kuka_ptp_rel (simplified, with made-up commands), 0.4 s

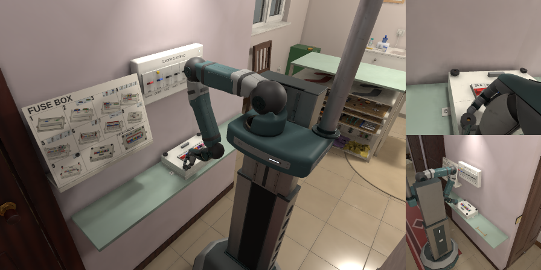R joints 94 83 125 -76 43, 54 -370 80, 40 -32 -86, -60 -80 2, 8, tips 9 30 123, 17 62 126, 7 45 62. Torso joints 888. Base. Camera 754 339 936, -63 -54 -56, -66 75 3

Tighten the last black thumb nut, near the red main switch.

PTP_REL {A1 -0.01, A2 -0.02, A3 -0.02, A4 0.05, A5 0.00}
GRIP(18.5)
SET_thumb({thumb_x -6.3, thumb_y -22.2, thumb_z 4.1})
SET_index({index_x -2.6, index_y 22.9, index_z 5.0})
SET_middle({middle_x 0.0, middle_y -0.5, middle_z 2.6})
